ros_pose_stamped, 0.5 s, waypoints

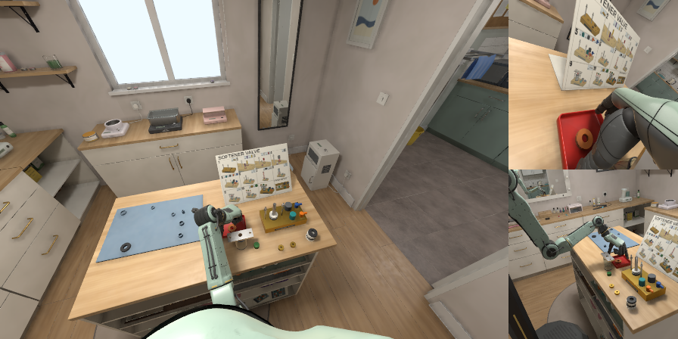R 555 -207 53, 0 0 -100, 35 -93 0, 81, tips 19 -13 147, 20 122 149, 8 52 95, -13 48 82. Camera 67 -45 860, 63 -40 -67, -54 -84 -1
pose: {position: {x: 0.5550, y: -0.2071, z: 0.0530}, orientation: {x: 0.984, y: 0.180, z: 0.000, w: 0.001}}
gripper: {position: 0.0810}
thumb: {thumb_x: 0.0192, thumb_y: -0.0129, thumb_z: 0.1475}
index: {index_x: 0.0200, index_y: 0.1223, index_z: 0.1493}
middle: {middle_x: 0.0077, middle_y: 0.0521, middle_z: 0.0950}
ring: {ring_x: -0.0133, ring_y: 0.0484, ring_z: 0.0823}

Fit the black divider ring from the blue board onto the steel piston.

pose: {position: {x: 0.5589, y: -0.1983, z: 0.0629}, orientation: {x: 0.982, y: 0.188, z: 0.002, w: -0.001}}
gripper: {position: 0.0691}
thumb: {thumb_x: 0.0193, thumb_y: -0.0014, thumb_z: 0.1486}
index: {index_x: 0.0198, index_y: 0.1179, index_z: 0.1496}
middle: {middle_x: 0.0076, middle_y: 0.0519, middle_z: 0.0901}
ring: {ring_x: -0.0133, ring_y: 0.0484, ring_z: 0.0799}
